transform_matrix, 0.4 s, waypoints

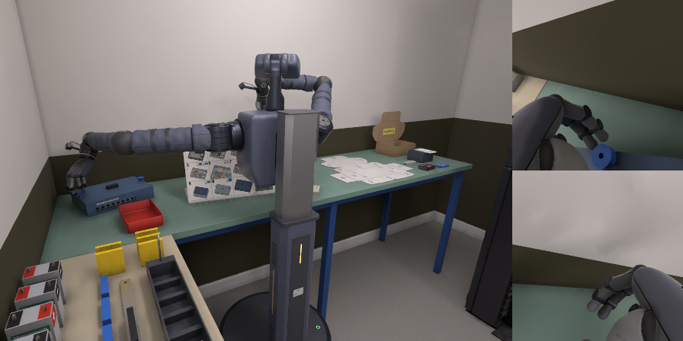R 466 -144 329, 0 0 -100, 86 -50 0, 30, tips 15 24 124, 24 69 125, 6 69 125, -10 40 66, -21 39 60. L 392 728 83, 0 0 -100, 82 -58 0, 28, tips 15 -25 124, 24 -68 125, 6 -68 125, -10 -40 65, -22 -39 59. Base. Camera -947 565 547, 86 -42 -31, -44 -90 1
right matrix: 0.503 0.864 0.001 0.466 0.864 -0.503 0.000 -0.144 0.000 0.001 -1.000 0.329; gripper: 0.030; thumb: 0.015 0.024 0.124; index: 0.024 0.069 0.125; middle: 0.006 0.069 0.125; ring: -0.010 0.040 0.066; little: -0.021 0.039 0.060
left matrix: 0.576 0.818 0.002 0.392 0.818 -0.576 0.005 0.728 0.005 -0.001 -1.000 0.083; gripper: 0.028; thumb: 0.015 -0.025 0.124; index: 0.024 -0.068 0.125; middle: 0.006 -0.068 0.125; ring: -0.010 -0.040 0.065; little: -0.022 -0.039 0.059
base: 0.000 0.000 0.000

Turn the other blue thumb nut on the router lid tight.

right matrix: 0.503 0.864 0.002 0.464 0.865 -0.503 0.000 -0.144 0.001 0.001 -1.000 0.329; thumb: 0.014 0.025 0.124; ring: -0.010 0.040 0.065
left matrix: 0.570 0.821 0.000 0.390 0.821 -0.570 0.000 0.728 0.000 0.000 -1.000 0.084; gripper: 0.025; thumb: 0.015 -0.026 0.124; index: 0.024 -0.064 0.125; middle: 0.007 -0.063 0.125; little: -0.021 -0.039 0.059
